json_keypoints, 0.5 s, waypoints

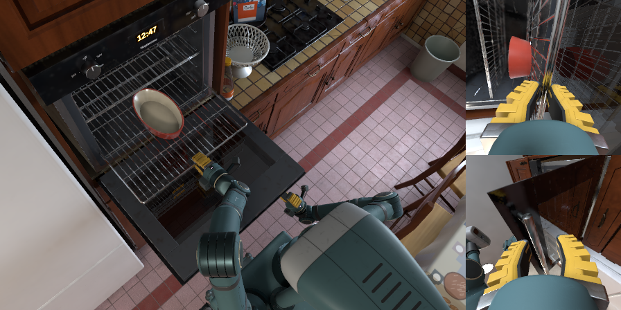R 278 -300 983, 58 34 74, 79 0 -61, 40. L 534 -65 1201, 97 0 -25, -25 0 -97, 10. Camera 114 283 2302, 29 -37 -89, -68 -73 8
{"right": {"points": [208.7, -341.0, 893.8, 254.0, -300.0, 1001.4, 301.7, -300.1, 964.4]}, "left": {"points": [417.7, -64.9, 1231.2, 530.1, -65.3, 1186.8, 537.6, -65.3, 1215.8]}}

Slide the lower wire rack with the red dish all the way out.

{"right": {"points": [207.6, -340.7, 894.2, 253.3, -299.8, 1001.4, 300.0, -299.9, 965.3]}, "left": {"points": [416.2, -64.7, 1233.2, 522.8, -65.0, 1168.2, 541.1, -65.2, 1234.4]}}
